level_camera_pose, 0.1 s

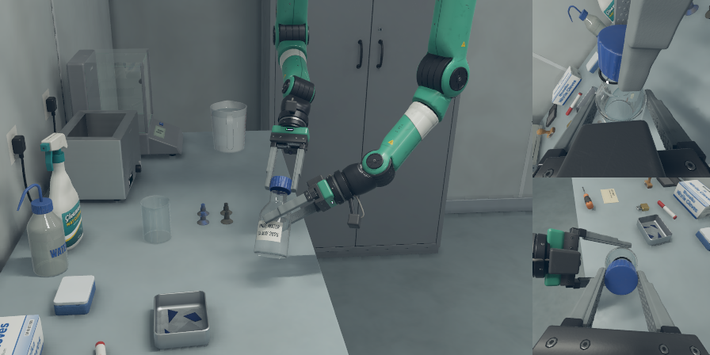R 37 535 1220, -17 65 -74, -97 2 24, 46. L 21 594 1163, -88 48 -6, 28 60 75, 69. Base. Camera 718, 0 39 92, 100 -1 0
R509634555483565426403502524046 L505648541412548494528560575069 B500500500

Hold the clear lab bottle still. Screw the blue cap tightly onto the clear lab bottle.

R509634553483565426403502524036 L505648541412548494528561575059
